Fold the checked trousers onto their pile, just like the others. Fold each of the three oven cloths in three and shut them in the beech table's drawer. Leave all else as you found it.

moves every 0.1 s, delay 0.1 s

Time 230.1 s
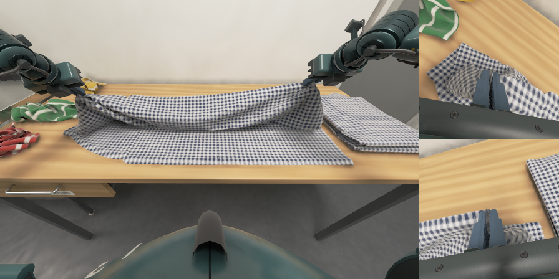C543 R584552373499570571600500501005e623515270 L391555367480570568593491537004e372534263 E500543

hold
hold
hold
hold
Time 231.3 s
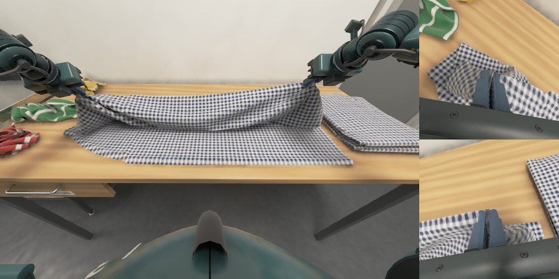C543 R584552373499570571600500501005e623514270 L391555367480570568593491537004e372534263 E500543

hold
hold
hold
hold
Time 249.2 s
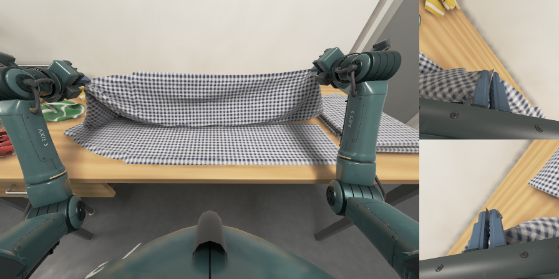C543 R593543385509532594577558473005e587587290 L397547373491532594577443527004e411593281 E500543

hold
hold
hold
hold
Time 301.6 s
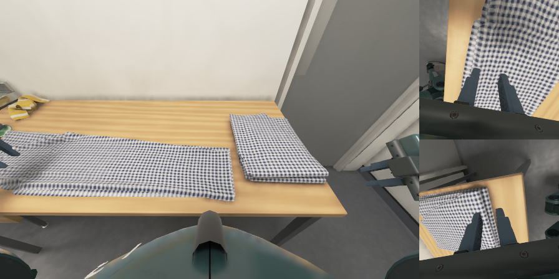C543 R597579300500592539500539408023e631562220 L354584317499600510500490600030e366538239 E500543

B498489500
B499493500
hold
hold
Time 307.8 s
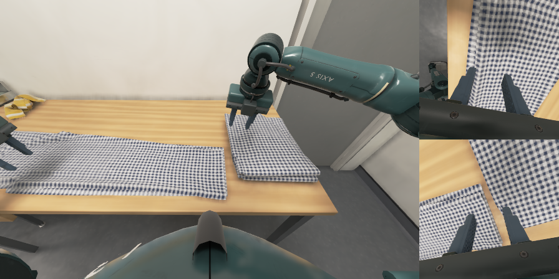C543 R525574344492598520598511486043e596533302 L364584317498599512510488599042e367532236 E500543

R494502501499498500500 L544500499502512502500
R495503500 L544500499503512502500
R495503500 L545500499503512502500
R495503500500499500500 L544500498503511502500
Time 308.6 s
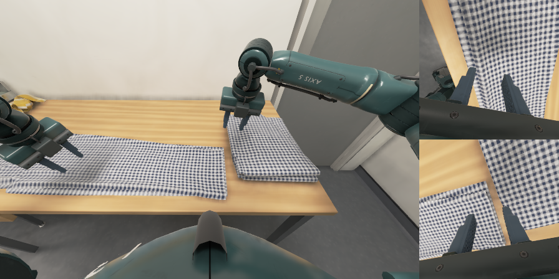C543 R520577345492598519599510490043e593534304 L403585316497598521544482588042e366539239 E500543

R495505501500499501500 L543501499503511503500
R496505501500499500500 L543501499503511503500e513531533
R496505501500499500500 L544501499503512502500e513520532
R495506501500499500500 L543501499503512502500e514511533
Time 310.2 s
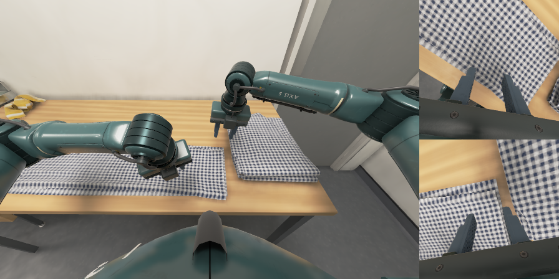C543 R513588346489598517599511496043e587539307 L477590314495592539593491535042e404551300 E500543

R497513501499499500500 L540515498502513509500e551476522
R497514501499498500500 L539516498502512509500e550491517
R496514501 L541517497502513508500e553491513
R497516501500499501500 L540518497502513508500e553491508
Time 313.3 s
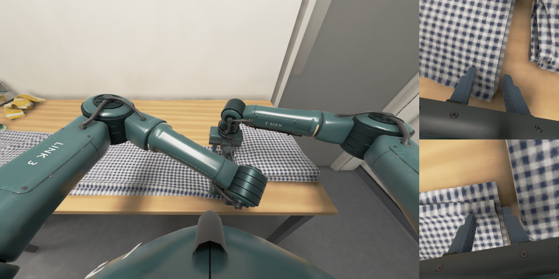C543 R512613347488598515599512500043e585551306 L512611312488587548599514500042e451544312 E500543

R500503500 L500504500
R500503500 L500503500
R500504500 L500503500
R500504500 L500504500
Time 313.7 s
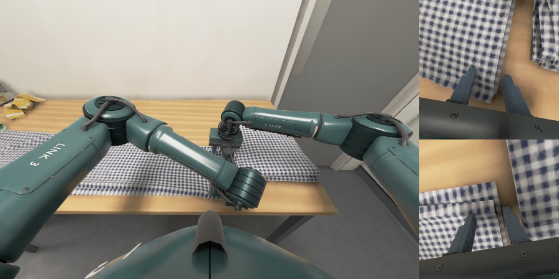C543 R512614347488598515599512500043e585552306 L512612312488587548599514500042e451545312 E500543

R500504500 L500504500
R500500500 L500500500
hold
hold
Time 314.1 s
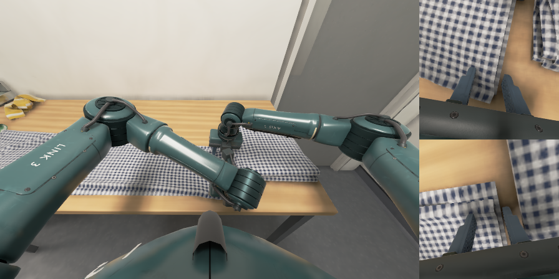C543 R512615347488598515599512500043e585553306 L512613312488587548599514500042e451545312 E500543

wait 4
R499501500 L499501500
R499503500 L499503501
R500504499 L499504501
R500505499
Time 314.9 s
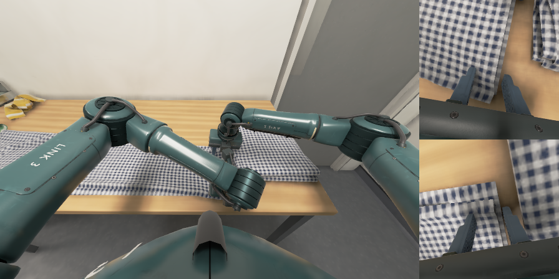C543 R512615347488598515599512500043e585553307 L512613312488587548599513500042e451546312 E500543

hold
L499504501
hold
R500505499499499500494 L499504501500500501495
R499505499 L498504501
R498504499499500501490 L496503501500500501492
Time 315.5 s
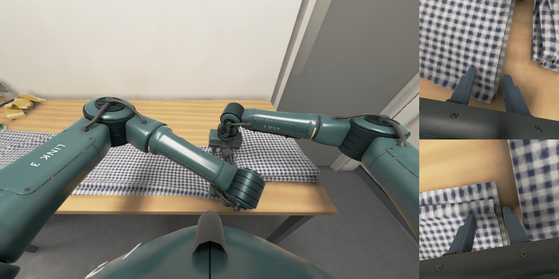C543 R512615347489598515599511500042e585553307 L512613312489587548599513500040e451546312 E500543

R494504499 L495503501
R493503499500500501493 L494503501499500502494
R492503499 L494503501
R494503500500500501494 L493503501500499501494
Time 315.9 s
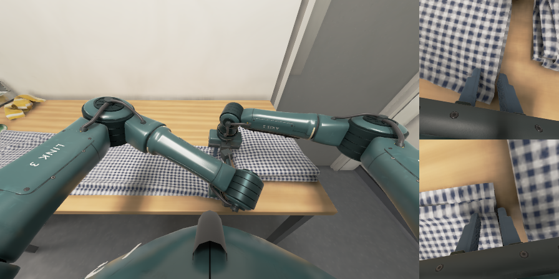C543 R511615347489598515599511500026e584553307 L511613312489587549599513499027e450546312 E500543

R494503500 L493503501500499501500
R496503500500500501495 L494503501499500501494
R496504500 L495503501
R497504499500500500492 L496503501500500501492
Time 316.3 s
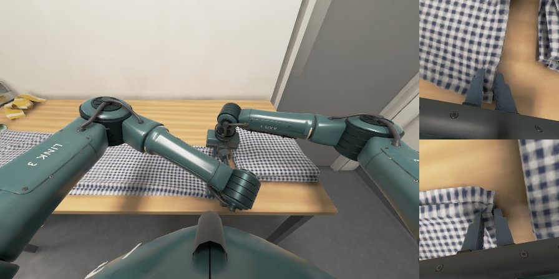C543 R509615347488598515599512500016e583553307 L509613313489587548599513499016e448545312 E500543

R496504499500500500492 L495503500500500501492
R496504500499500500495 L495504500499500500495
R496504500499499500495 L495504500499500500495
R498505500500499499495 L497504500499499500495
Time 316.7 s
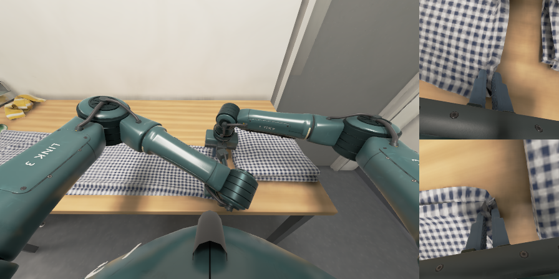C543 R508615347488598515599513499010e582553308 L508613313488587549599514499010e447545312 E500543

R500505500500500499495
hold
hold
R500504500
hold
R500505500
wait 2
R499499500 L498499500
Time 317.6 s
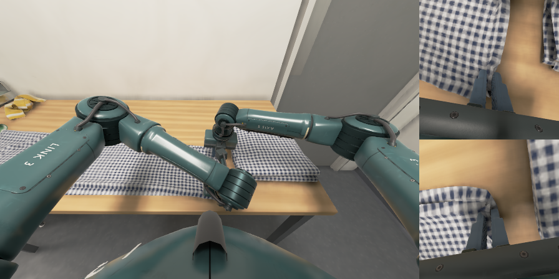C543 R508615347488598515599512500009e581553308 L508613313488587549599513500010e447545312 E500543

R499493500 L497494500500500500500
R498485501501500499500 L497486501500500499500
R497479500 L497480500500501498500
R495477500501500499500 L496478500501501498500
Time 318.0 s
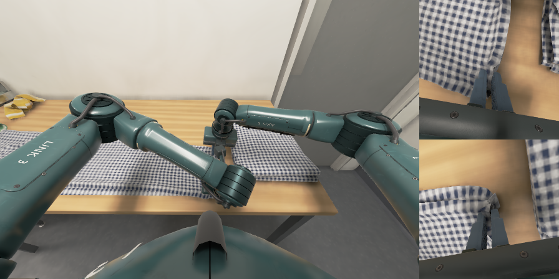C543 R507611347489598516599511500008e581552308 L507609313489587548599512500009e446544312 E500543

R495478500501500498500 L494480500501500498500
R495479501502500497500 L494480500501499497500
R494479500502500495500 L494480501502500495500
R493480500502500494500 L493480501502500494500
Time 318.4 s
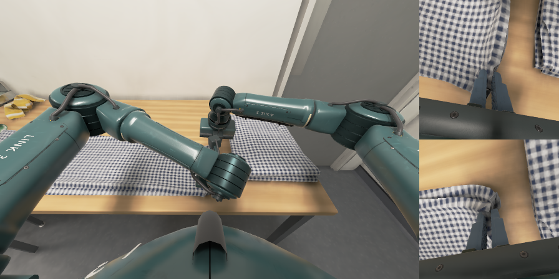C543 R505602347492598518600508500008e579547309 L504600312493586550600508500009e441539312 E500543

R492480500502500494500 L492480500502500494500
R491480500503500494500 L491480500503500494500
R489480500503500494500 L490481500503500494500
R488481499503500493500 L489481500502500494500
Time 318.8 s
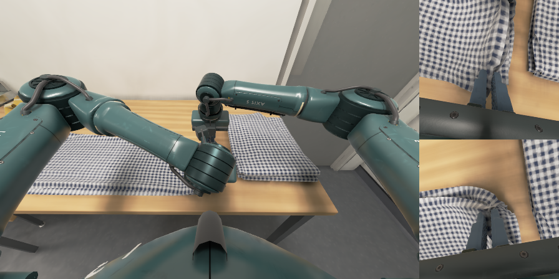C543 R501593347501598522600499500008e572540311 L501591312501585553600499499009e433535311 E500543

R488482499502500494500 L488482500502500494500
R490486500502500495500 L490486500502499495500e481492495
R493490500501500497500 L493490500e489491496
R496496499 L497495500501500499500e495495498
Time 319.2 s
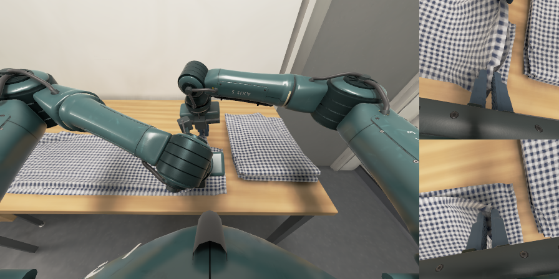C543 R497586347509597525600491500009e564535312 L496585312508583556600491500009e423532309 E500543

Le497501500
L500500500
hold
hold
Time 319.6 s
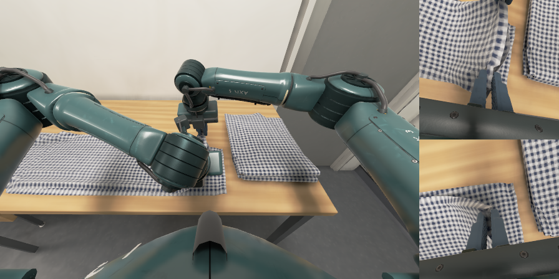C543 R496585347509597524600490500009e562534312 L496584312508582556600491499009e422531309 E500543

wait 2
B500501500
B500504500
B500507500
B500510500
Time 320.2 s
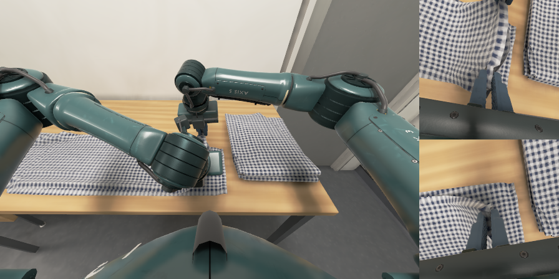C543 R496586347509597524600491500009e563534312 L496584312508582556600491499009e422531309 E500543

B500513500
B500516500
B500519500
B500521500
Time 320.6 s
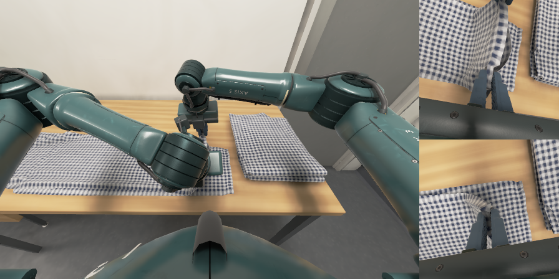C543 R496586347509597524600491500009e563534312 L496584312508582556600491499009e423531309 E500543

B500524500
B500527500
B500529500
B500531500
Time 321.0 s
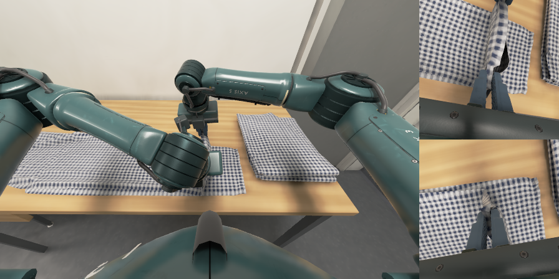C543 R496586347509597524600491500009e564534312 L496584312508582556600491499009e423531309 E500543

B500533500
B500535500
B500536500
B500537500
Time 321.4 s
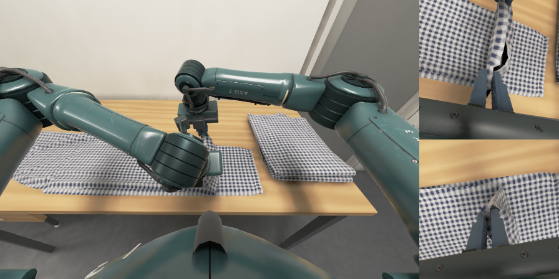C543 R496586347509597524600491500009e564534312 L496584312508582556600491499009e424531309 E500543

B501538500
B501540500
B500541500
B500541500
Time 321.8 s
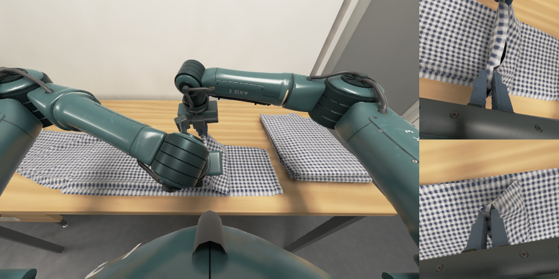C543 R496586347509597524600491500009e565534312 L496584312508582556600491499009e424531308 E500543

R500499500 B500540499
B500540499
B500539500
L500500500 B500539500
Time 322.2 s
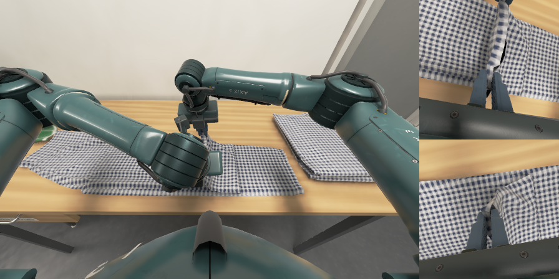C543 R496585347509597524600490500009e565534312 L496584312508582556600491499009e424531308 E500543

B500538500
B500536500
B500535500
B500534500
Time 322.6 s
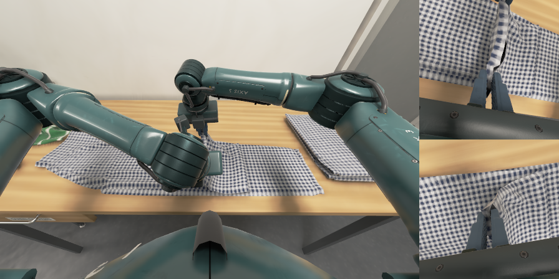C543 R496585347509597524600490500009e564534312 L496584312508582556600491499009e424531309 E500543

B500532500
B500530500
B500528500
B500526500
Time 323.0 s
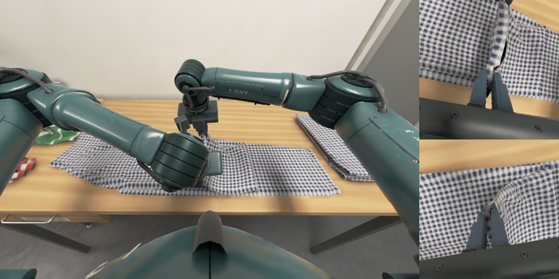C543 R496585347509597524600490500009e564534312 L496584312508582556600491499009e423531309 E500543

B500523500
B500520500
B500517500
B500514500
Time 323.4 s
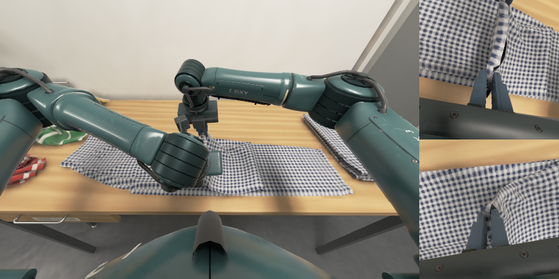C543 R496585347509597524600490500009e563534312 L496584312508582556600491499009e423531309 E500543

B500511500
B500508500
B500505500
hold
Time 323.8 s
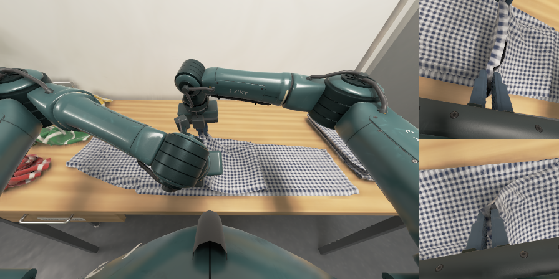C543 R496585347509597524600490500009e563534312 L496584312508582556600491499009e422531309 E500543

hold
hold
hold
hold
R497503500500500499500 L497503500500500499500
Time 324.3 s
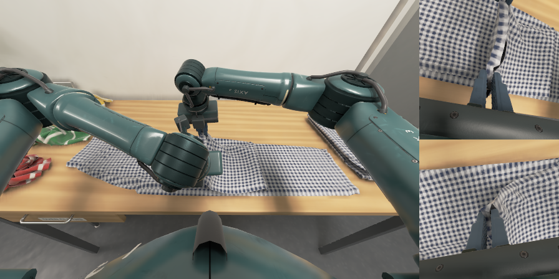C543 R496585347509597524600490500009e562534312 L496584312508582556600491499009e422531309 E500543

R493507501500500498500 L494507501499500498500
R489511502500500497500 L490510502498500497500
R487513502500500497500 L487513502498500496500
R487514502500500496500 L487515502499500496500
